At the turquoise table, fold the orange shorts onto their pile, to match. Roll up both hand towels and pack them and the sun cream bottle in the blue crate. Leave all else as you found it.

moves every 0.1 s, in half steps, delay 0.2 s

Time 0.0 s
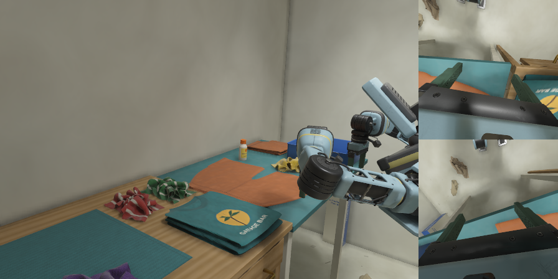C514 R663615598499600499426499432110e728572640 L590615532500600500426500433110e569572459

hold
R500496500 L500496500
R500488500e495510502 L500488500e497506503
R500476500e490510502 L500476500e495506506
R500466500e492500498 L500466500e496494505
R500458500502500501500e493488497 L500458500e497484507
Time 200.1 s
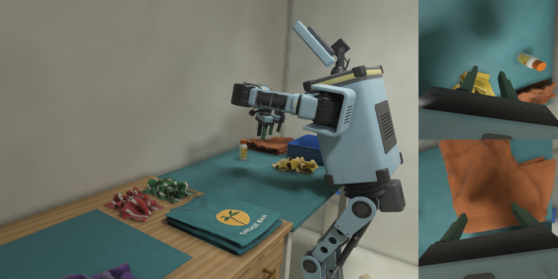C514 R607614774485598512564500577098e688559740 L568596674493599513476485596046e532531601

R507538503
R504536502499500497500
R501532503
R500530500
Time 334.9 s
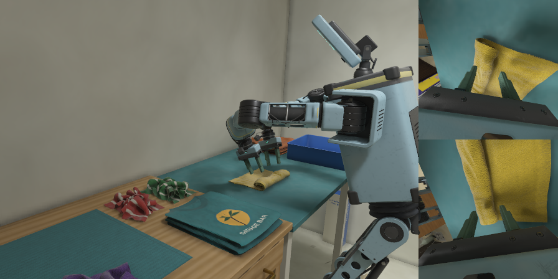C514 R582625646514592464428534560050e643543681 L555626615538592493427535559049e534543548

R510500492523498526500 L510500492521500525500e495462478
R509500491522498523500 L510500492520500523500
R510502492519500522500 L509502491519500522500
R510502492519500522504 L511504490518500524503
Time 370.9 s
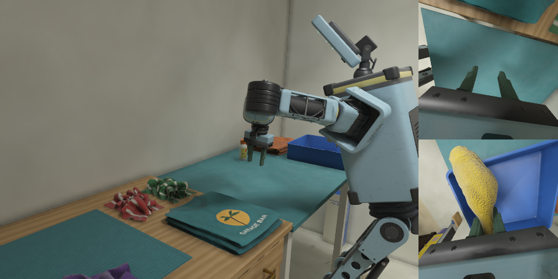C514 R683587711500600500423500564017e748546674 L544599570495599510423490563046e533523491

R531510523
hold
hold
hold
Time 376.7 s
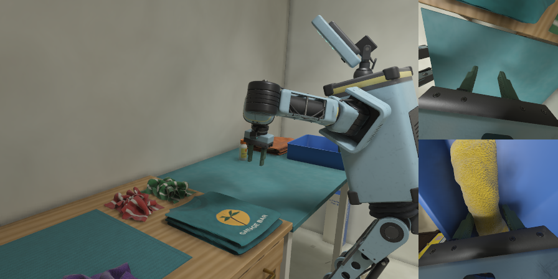C514 R704633712509599492424512563062e752545670 L544599570495599510423490563046e533523491

R493424506503500503500
R491424505e513510486
R487430500503500503500e504508491
R479436497505500504500e502502495
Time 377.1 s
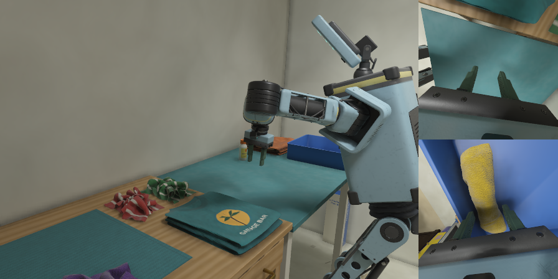C514 R703619713507600495423509564062e755545666 L544599570495599510423490563046e533523491

R471440491505500504500
R462440487505500504497
R456438482504500506500
R455444479502500505500
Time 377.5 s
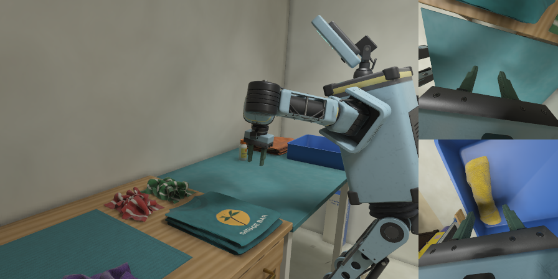C514 R699605712504600498423505564062e757546665 L544599570495599510423490563046e533523491

R471466487501500503500
R489488495
hold
hold
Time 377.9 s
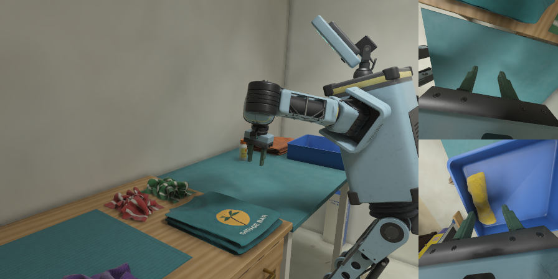C514 R690593709501600500423501564059e755545667 L544599570495599510423490563046e533523491

hold
hold
R484496486 L498492490501484498500
R468490474e492500512 L496484480503468499500
R462488467e489500515 L493482477503460499500
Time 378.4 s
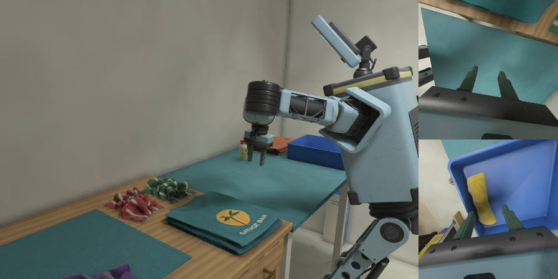C514 R690593709501600500423501564059e755545667 L544599570495599510423490563046e533523491

R462490467500500500497e486498516 L493482477502460501500
R462490467500500500497 L493482477502462501500
R461490469 L495482478503462499500
R461490469 L495482478503462499500
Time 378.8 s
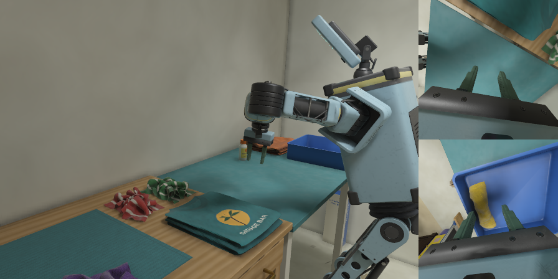C514 R682591701501600500423500564056e752544671 L542595565493599510408489537046e536524484

R462490467 L493482477503462499500e511500476
R462488467 L493482477502462501500e513500477
R460488468500500500497 L493482477502462501500e514502480
R462492467500500500497 L495484478503462499500e512506479
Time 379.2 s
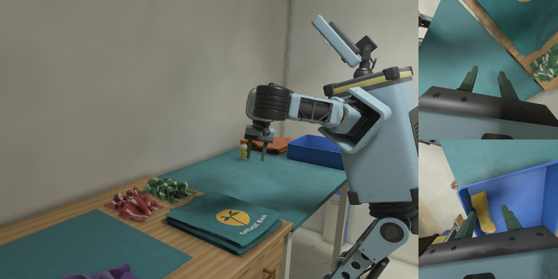C514 R675589695501600500423500564056e748542674 L541591561491599510401489513046e537524479

R461490469e471496524 L495482478503462499503e510510478
R461488469 L493482477503462499500
R462488467 L493482477501462498500
R461486469 L493478477502462501500
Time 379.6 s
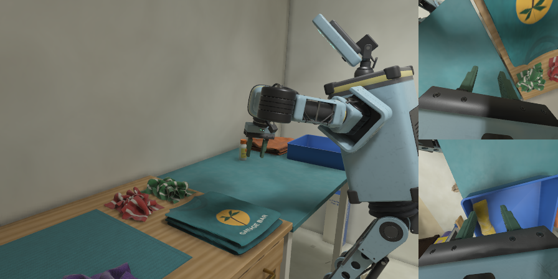C514 R666587688500600501423500564053e743540679 L540587556488599509402489484048e540525474

R461490469 L495484478502462501500
R462490467 L495482478503462499500
R462490467500498500497 L493482477503462499500
R462490467 L494482475503462499500
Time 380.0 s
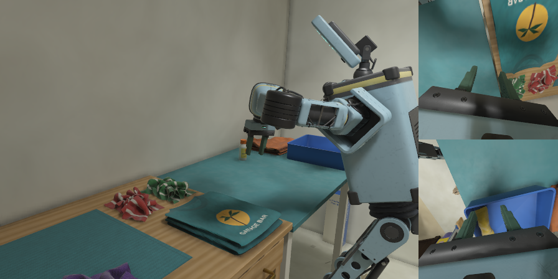C514 R657584680500600500423500564053e733536685 L538583550486599506412490454049e543528469

R461490469500500500500 L496482476502462501500
R461490469e451476520 L493482477502462501500
R462490467 L493482477501462498500
R461488469 L493482477501462498500
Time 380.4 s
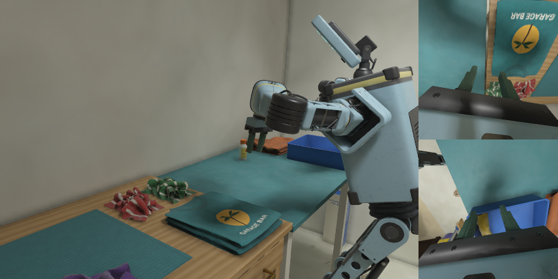C514 R650582674500600500423500564050e725534689 L537579546485599504426491433049e545529466

R460488468500500500497 L495482478503462499500
R461490469 L496482476503460499500
R462490467 L496482476502460501500
R462488467 L495482478502462501500
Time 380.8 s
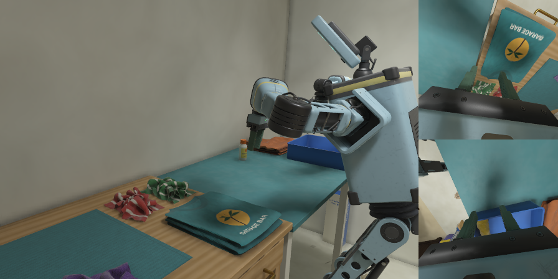C514 R641580667501600500423500564050e714529693 L536575541485599501448493415049e547531463

R460488468 L495482478503462499500
R460490468 L494482475503462499500
R465490471e450476499 L495484478502464501500
R478494481e470484499 L498490486500478500500
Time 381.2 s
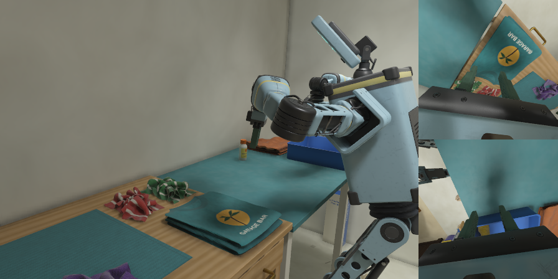C514 R632577659501600500423500564047e699524695 L535571535485599498479495402049e549533460

hold
hold
hold
hold
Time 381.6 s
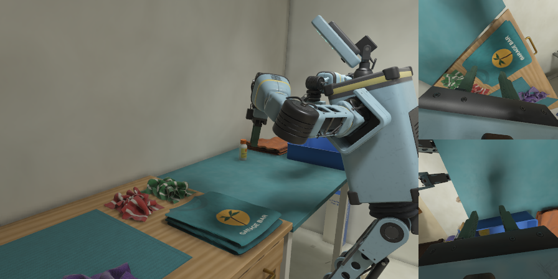C514 R628577656501600500423501564047e695523695 L534569532486599496492495400049e549534460

hold
R500500500 B496500500
B486500500
B471500500
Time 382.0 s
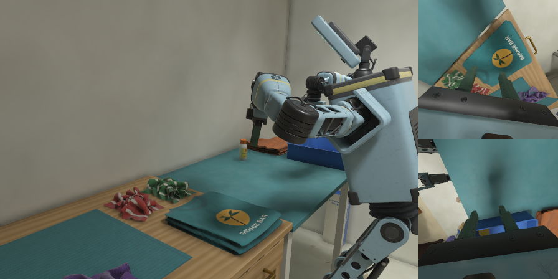C514 R628576656501600500423500564047e695522695 L534569533486599496492495400049e549534460

L507496494502500501500 B456500500
L508496493 B446500499
B442500499
B444500499
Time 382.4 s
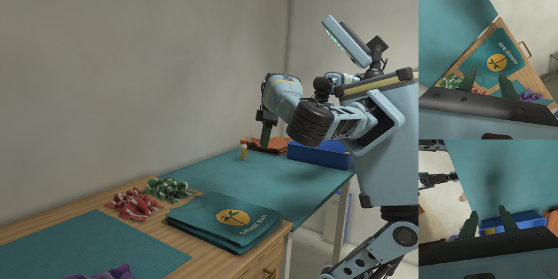C514 R641576645501600500423501564047e709522684 L547569522486599497492495400049e563534449

B450500500
B460500500
B474500500
B489500500
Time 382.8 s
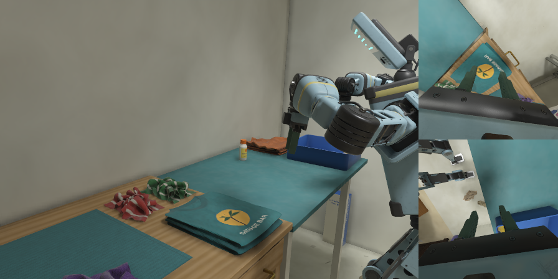C514 R657576632500600500423500564047e722522672 L563569509485599497491496400049e576534438

B499501500
B502503500
B502506500
B500508500
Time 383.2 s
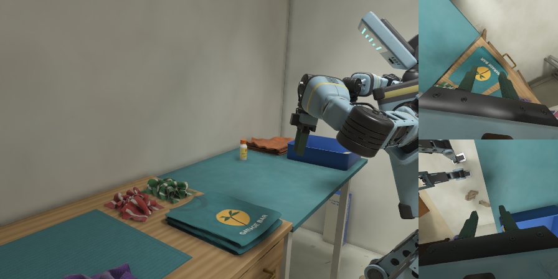C514 R660576629501600500423501564047e727522667 L565569506485599497491495400049e581534433

B499510500
B499513500
B499515500
B499517500
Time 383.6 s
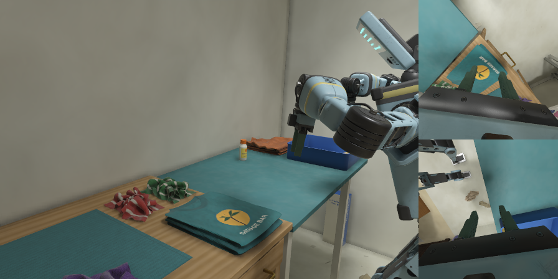C514 R658576626500600500423500564047e725522665 L563569503485599497491496400049e579534431

B500519500
B500521499
B500523499
B499525500
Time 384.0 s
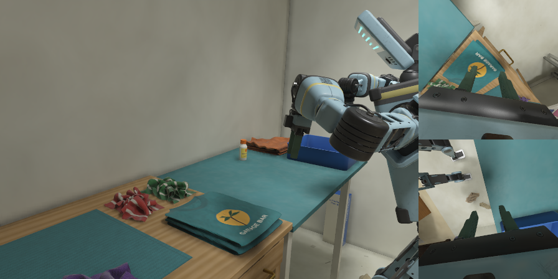C514 R653576620500600500423500564047e721522660 L559569497485599497491496400049e575534425

B499527500
B499528500
B500530500
B500532500
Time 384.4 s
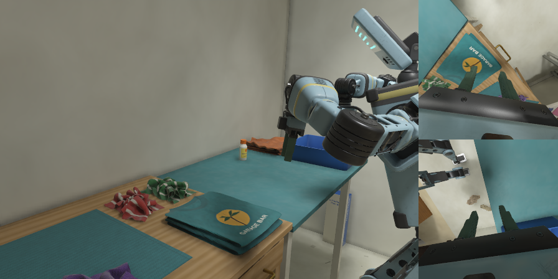C514 R647576612501600500423500564047e715522651 L552569489485599497491496400049e568534417

B500533500
B499534500
B499536500
B499537500
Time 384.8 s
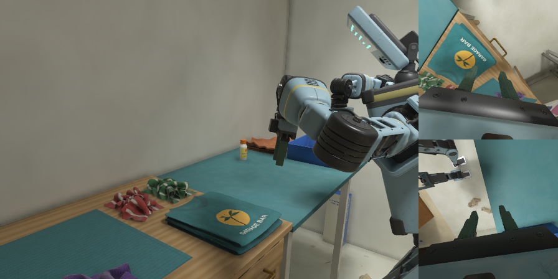C514 R638576601501600500423500564047e706522641 L543569478485599497491496400049e559534407

B500538500
B500538500
R500500500 B499539500
B499540499
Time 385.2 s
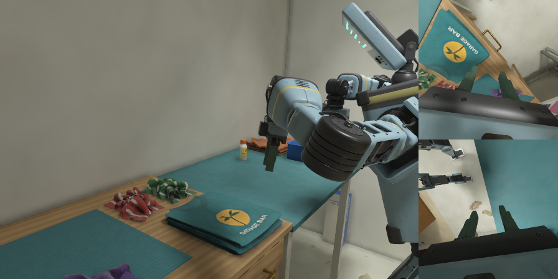C514 R628576589501600500423500564047e696522629 L533569466485599497491496400049e549534394

B499541499
B499541500
B500541500
B500541500
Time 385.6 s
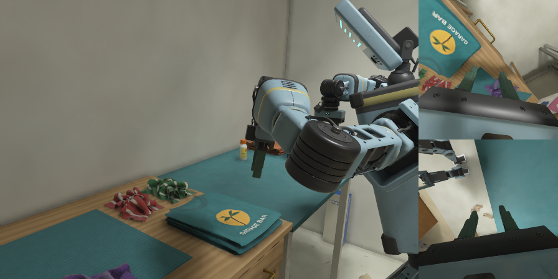C514 R616576573501600500423500564047e683522612 L520569451485599497491496400049e536534378

B499541500
B499541500
B499540500
B499539500
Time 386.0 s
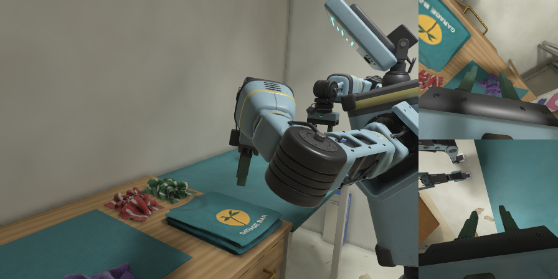C514 R604576560501600500423500564047e672522598 L509569437485599497491496400049e524534364

B500539500
B500538500
B499538500
B499537499
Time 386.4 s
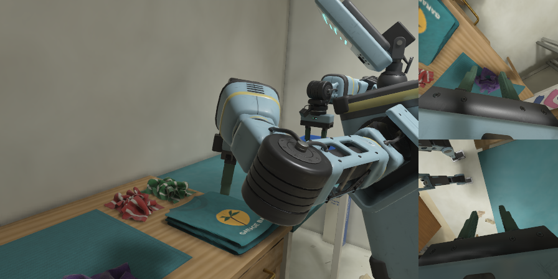C514 R595576549501600500423500564047e664522588 L500569426485599497491496400049e516534354

B500536499
B500534500
B499533500
B499532500
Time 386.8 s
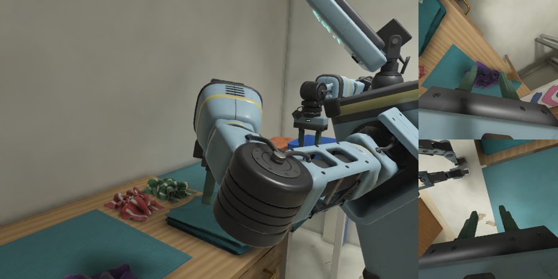C514 R584576535501600500423500564047e651522573 L489569412485599497491496401049e504534339

B499530500
B500528500
B500526500
B500525500
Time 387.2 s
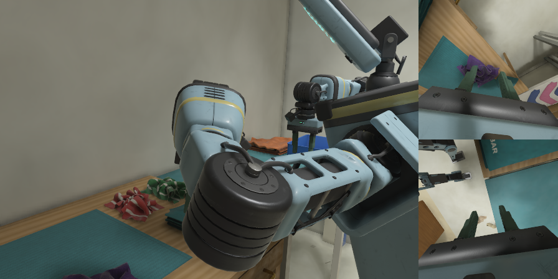C514 R576576525501600500423500564047e643522563 L480569402485599497491496401049e496534329

B499523500
B499521500
B500519500
B500517500
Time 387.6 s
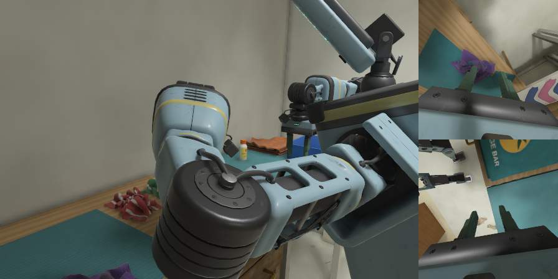C514 R569576517501600500423500564047e637522555 L474569394486599497491496401049e489534321

B500514500
B500512500
B500510500
B500508500
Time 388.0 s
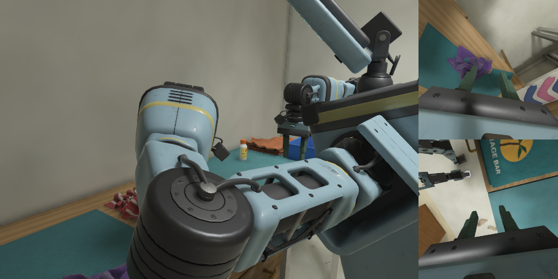C514 R566576512501600500423500564047e633522551 L470569390486599497491496401049e486534317

B500505500
B500503500
hold
hold
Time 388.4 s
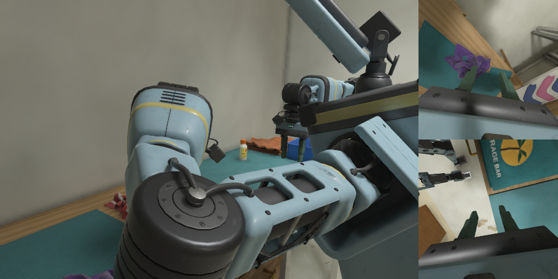C514 R564576510501600500423500564047e631522549 L468569387486599497491496401049e484534315

hold
B500502506
B501507519
B502512535
B503517549
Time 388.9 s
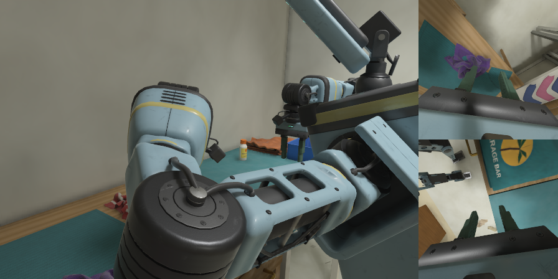C514 R562576510500600500423500563047e627522548 L469569386485599497492495400049e485534311

B504520560
B504523567
B504524571
B504524571
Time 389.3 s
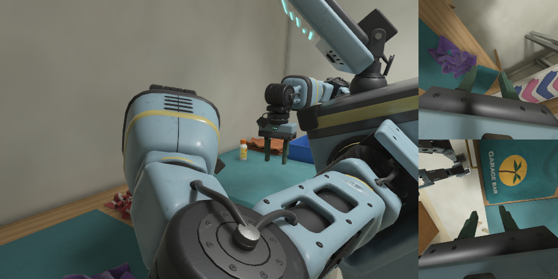C514 R542576498501600500414500551047e597522547 L468569362486599495508496400049e497534289

B503523567
B503520559
B503516548
B502511534
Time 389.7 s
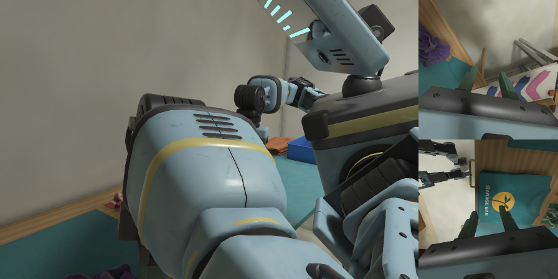C514 R520576481501600500406501534047e570522540 L472569333487599492526496403049e512534270

B501506518
hold
hold
hold
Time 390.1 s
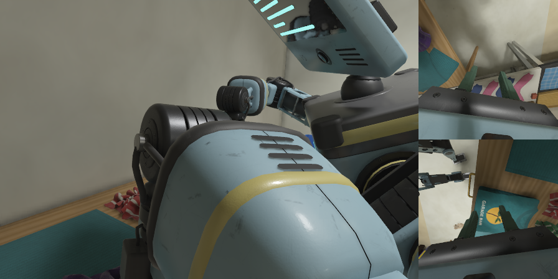C514 R509576469501600501403501524047e552522533 L478569317488599491536496407049e524534258

hold
hold
R483508484497500501497 L489508510502516501500
R467516472496498500500 L479516521502530501500
